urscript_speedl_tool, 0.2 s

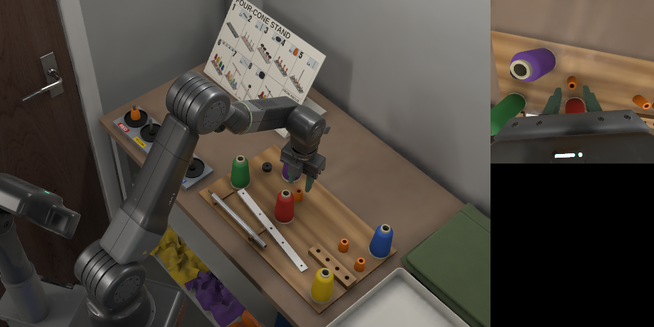R 164 1390 1122, 0 100 0, 82 0 -57, 41. Base. Camera 1469, 1 76 65, 100 -1 0

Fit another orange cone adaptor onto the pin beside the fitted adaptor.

speedl(in_tool([-0.002, 0.001, 0.062, 0.00, 0.00, 0.04]), a=5)
rq_move(160)
set_base([0.000, 0.000, 0.00])
